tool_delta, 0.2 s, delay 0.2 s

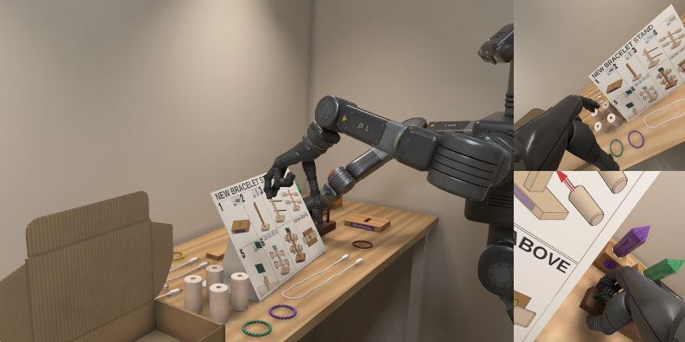R 185 579 1663, 0 100 0, -81 0 59, 48, tips 15 15 125, 21 78 126, 4 78 126, -12 79 122, -27 81 111. L 88 308 1130, 0 100 0, 84 0 -55, 96, tips 15 12 123, 23 -106 124, 6 -106 125, -10 -40 66, -21 -39 59. Base. Camera 604, 0 22 98, 100 -1 0

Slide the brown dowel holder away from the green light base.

R500500500500500500490t500506500i500494500m500495500r500491500l500492499 L500500500t500500500i500500500m500500500r500501501l500500500 B500500500
